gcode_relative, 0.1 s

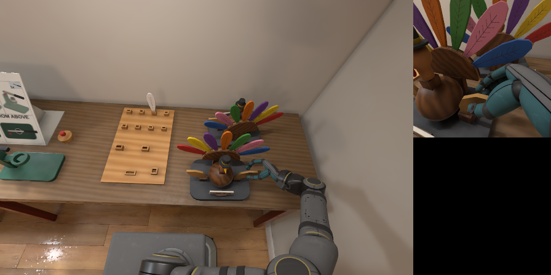R 385 -259 103, -3 75 -66, 100 2 -1, 23, tips 13 21 105, 18 57 105, 3 57 105. Base. Camera 108 -62 770, 53 -5 -85, 1 -100 6

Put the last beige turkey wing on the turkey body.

G91 G1 X-6.4 Y-9.2 Z10.3
